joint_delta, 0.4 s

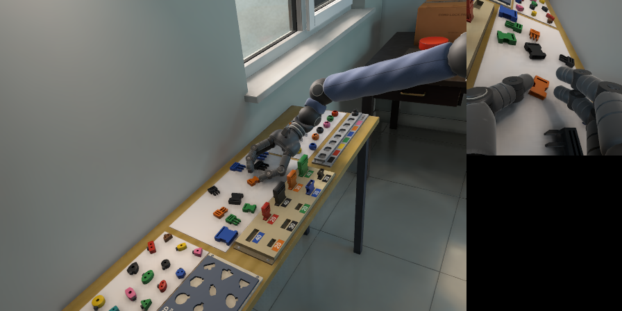R joints 31 47 -40 62 -54 35 82, 834 -382 38, 35 85 -38, 91 -21 36, 30, tips 0 -27 176, 15 26 178, -15 25 178. Torso joints 868. Base. Camera 304 387 691, 53 -66 -53, -83 -54 -16

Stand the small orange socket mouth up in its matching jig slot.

R494487515473490527528499t500500500i500500500m500500500 B500500500
